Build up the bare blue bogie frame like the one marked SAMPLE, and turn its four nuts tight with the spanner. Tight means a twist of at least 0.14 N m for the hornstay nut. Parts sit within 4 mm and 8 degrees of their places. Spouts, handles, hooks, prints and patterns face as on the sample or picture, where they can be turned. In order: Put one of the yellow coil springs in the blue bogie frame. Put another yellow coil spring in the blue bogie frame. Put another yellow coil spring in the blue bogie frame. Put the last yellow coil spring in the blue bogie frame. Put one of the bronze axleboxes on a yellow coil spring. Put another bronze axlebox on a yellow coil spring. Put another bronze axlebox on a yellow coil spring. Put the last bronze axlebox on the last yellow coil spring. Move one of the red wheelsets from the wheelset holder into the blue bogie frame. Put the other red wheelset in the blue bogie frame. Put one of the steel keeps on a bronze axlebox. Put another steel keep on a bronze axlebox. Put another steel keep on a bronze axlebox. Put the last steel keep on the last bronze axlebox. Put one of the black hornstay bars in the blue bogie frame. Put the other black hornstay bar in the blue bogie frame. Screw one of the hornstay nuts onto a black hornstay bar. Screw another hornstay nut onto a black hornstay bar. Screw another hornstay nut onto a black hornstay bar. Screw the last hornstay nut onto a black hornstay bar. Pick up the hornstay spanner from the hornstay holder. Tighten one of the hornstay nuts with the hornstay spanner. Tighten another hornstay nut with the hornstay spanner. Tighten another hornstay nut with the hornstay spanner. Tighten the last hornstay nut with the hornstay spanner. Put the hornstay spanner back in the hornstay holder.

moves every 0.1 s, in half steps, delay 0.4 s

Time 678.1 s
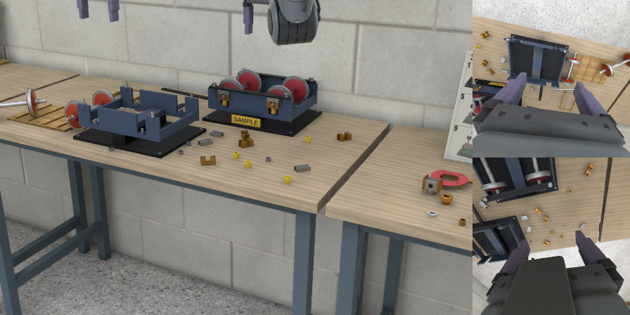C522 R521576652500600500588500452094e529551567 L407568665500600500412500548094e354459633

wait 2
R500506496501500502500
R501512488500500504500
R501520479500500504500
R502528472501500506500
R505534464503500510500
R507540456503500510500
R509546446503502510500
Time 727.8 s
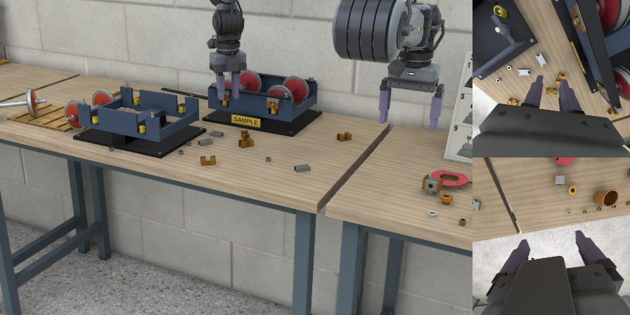C522 R591604551500600500588500452094e549537472 L500628664500600500596500529033e446506661

L501518502
L498508501
L500504500
hold
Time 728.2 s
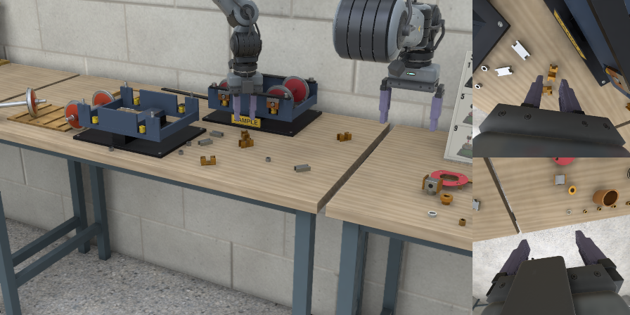C522 R591604551500600500588500452094e549537472 L507640661499600500599501517033e457514659

hold
hold
L501514502499502498500
L502532504
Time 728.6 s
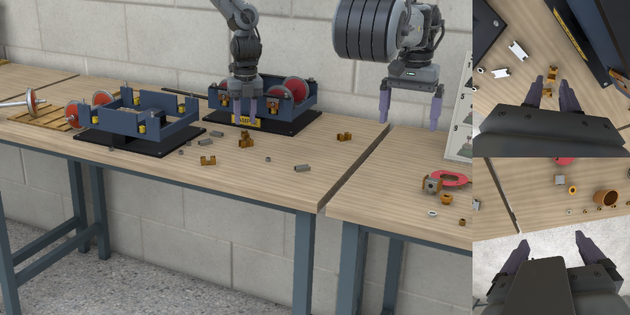C522 R591604551500600500588500452094e549537472 L507641661499600500598501517033e458515659

L500542500
L502542499
L500532500
L500520500502500499482
L498510501
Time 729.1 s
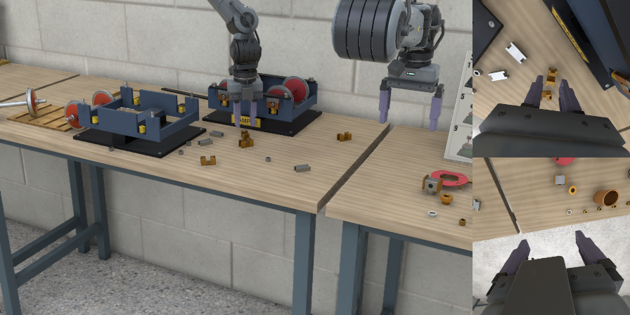C522 R591604551500600500588500452094e549537472 L507646661500600499599500517033e460519657

L500506500
hold
hold
hold
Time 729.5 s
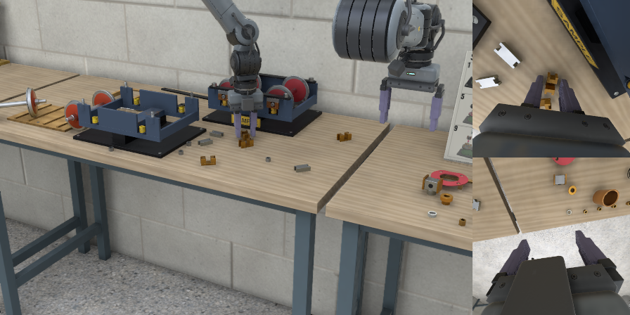C522 R591604551500600500588500452094e549537472 L507652661500600500599500517033e462522655

L500500500500500500495
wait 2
L500488500
L500472500500498500500e491478513
L497444504500486500500
L489422505500474500500
